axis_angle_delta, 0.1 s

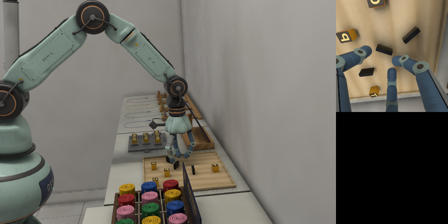R 516 53 851, 1 0 -100, 64 77 1, 36, tips 0 -47 147, 7 4 147, -20 11 147. Base. Camera 404 -1138 1326, 6 96 -25, 99 -8 -6

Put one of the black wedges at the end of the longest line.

position: 0.0 0.0 -0.5; gripper: 3.6; thumb: 0.0 0.0 0.0; index: -0.1 0.0 -0.1; middle: 0.0 0.0 0.0
base: 0.0 0.0 0.0
